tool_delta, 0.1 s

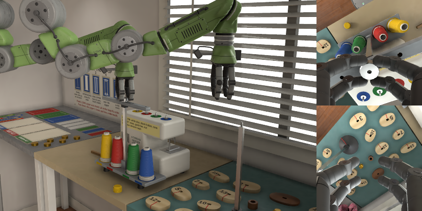R 198 215 1132, 0 100 0, -4 0 100, 30, tips 19 -23 147, 18 23 146, -18 23 146, -18 -23 146. L -126 294 1385, 0 100 0, -27 0 96, 7, tips 18 12 130, 18 -10 131, -18 -10 130, -18 10 131. Base. Camera 606, 0 22 98, 100 -1 0

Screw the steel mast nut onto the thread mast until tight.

R500500500500500500501i500500500m500500500r500500500 L500500501500500528493t500489494i500517490m500515491r500484490 B500500500
